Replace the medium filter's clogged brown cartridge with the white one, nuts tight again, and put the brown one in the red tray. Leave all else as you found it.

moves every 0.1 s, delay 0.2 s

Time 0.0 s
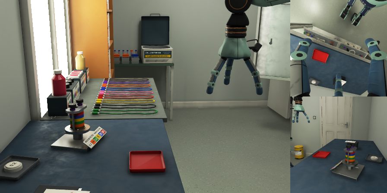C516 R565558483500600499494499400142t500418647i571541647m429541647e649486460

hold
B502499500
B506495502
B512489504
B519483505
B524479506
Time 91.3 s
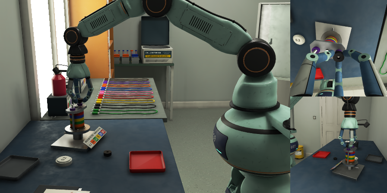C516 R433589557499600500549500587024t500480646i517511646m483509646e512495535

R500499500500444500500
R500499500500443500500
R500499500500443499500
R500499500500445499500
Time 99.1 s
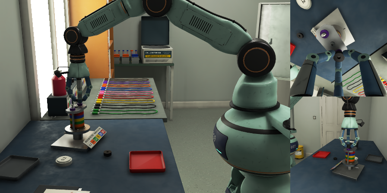C516 R433589557499600500466500594023t500481647i517511646m483509646e512495535

R500499499500444500500
R500499499500443500500
R500499499500444500500
R500499499500444500500
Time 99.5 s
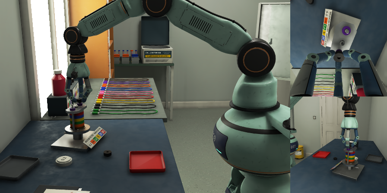C516 R433589557500600500411500546023t500481647i517511646m483509646e512495535

R500499499500444500500t500513494i486487491m517493491
R500499499500444500500
R500499499500444500500
R501499498501445500500
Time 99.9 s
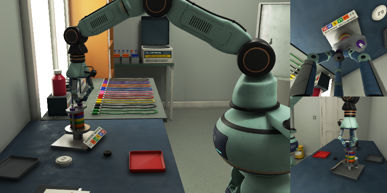C516 R433589557500600500411500454023t500481647i517511646m483509646e512495535

R501500499501444500500
R501500499500444499500
R501500499500444499500
R501500499500444499500
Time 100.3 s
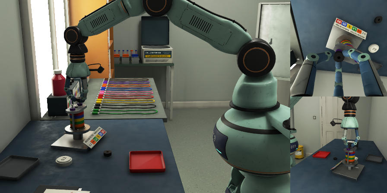C516 R433588557499600500476500403023t500481647i517510646m484510646e512494534

R501498499500446499500
R501498499500455500500
R501498499500467500500i484489491m515494493
R501499500500481500500
